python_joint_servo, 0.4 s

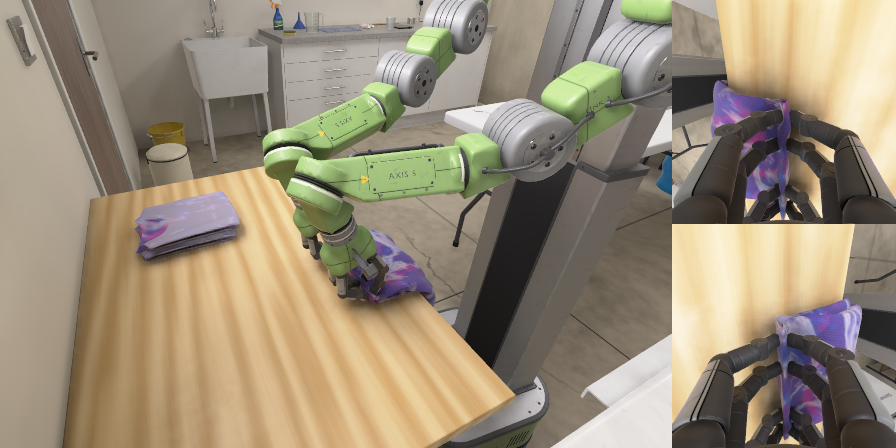R joints -24 13 35 33 140 128 -30, 436 -14 31, -36 -5 -93, -92 -13 36, 3, tips 19 -10 144, 18 9 145, -18 9 145, -18 -9 144. L joints -11 -2 44 45 57 -135 -110, 418 105 31, -36 -4 -93, 92 13 -36, 2, tips 18 11 144, 18 -7 144, -18 -9 145, -18 9 144. Torso joints 807. Base. Camera 637 563 518, -27 -78 -57, -95 32 1
right.servo_j([-0.416, 0.234, 0.612, 0.584, 2.442, 2.238, -0.518])
right.gripper.move(0.003)
right.move_thumb(0.019, -0.010, 0.144)
right.move_index(0.018, 0.009, 0.145)
right.move_middle(-0.018, 0.009, 0.145)
right.move_ring(-0.018, -0.009, 0.144)
left.servo_j([-0.189, -0.041, 0.765, 0.780, 0.992, -2.354, -1.927])
left.gripper.move(0.002)
left.move_thumb(0.018, 0.011, 0.144)
left.move_index(0.018, -0.007, 0.144)
left.move_middle(-0.018, -0.009, 0.145)
left.move_ring(-0.018, 0.009, 0.144)
torso.move(0.807)
base.move(0.000, 0.000, 0.000)

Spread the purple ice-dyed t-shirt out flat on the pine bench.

right.servo_j([-0.413, 0.266, 0.584, 0.566, 2.451, 2.223, -0.514])
right.gripper.move(0.000)
right.move_thumb(0.018, 0.011, 0.132)
right.move_index(0.018, -0.023, 0.124)
right.move_middle(-0.018, -0.023, 0.124)
right.move_ring(-0.018, 0.023, 0.124)
left.servo_j([-0.186, -0.014, 0.745, 0.763, 0.986, -2.344, -1.936])
left.gripper.move(0.000)
left.move_thumb(0.019, -0.012, 0.131)
left.move_index(0.018, 0.024, 0.124)
left.move_middle(-0.018, 0.024, 0.123)
left.move_ring(-0.018, -0.023, 0.124)
base.move(0.025, 0.003, 0.000)
